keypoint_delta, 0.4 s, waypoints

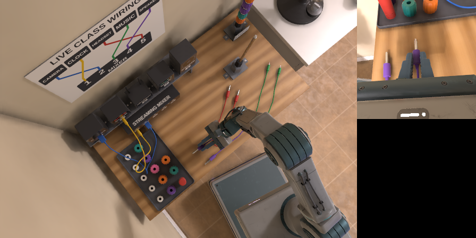R 105 1173 61, -64 62 -46, -58 0 81, 13. Camera 1206, 0 99 15, 100 0 0

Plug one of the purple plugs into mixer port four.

R445459499453504587485504572
